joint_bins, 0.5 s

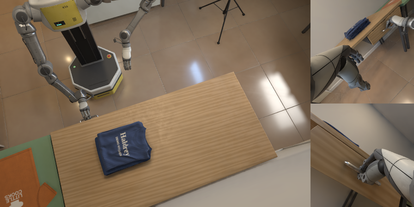R joints 35 13 -84 31 -78 -68 157, 705 -103 710, 89 0 -46, 46 0 89, 0, tips 17 40 134, 23 50 133, 6 49 132, -11 52 129. L joints 11 82 -74 130 -29 -41 100, 404 314 831, 17 -4 -98, -95 26 -17, 79, tips 11 -3 134, 25 -99 135, 7 -99 135, -11 -99 131. Torso joints 773. Base. Camera 1333 218 2459, -31 11 -94, 34 94 0

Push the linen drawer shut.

134 120 127 107 127 134 140 0 128 128 128 128 127 128 128 128 128 128 128 128 128 128 128 128 128 128 128 195 128 128 128 128 128 128 128 128 128 128 128 128 128 128 128 128
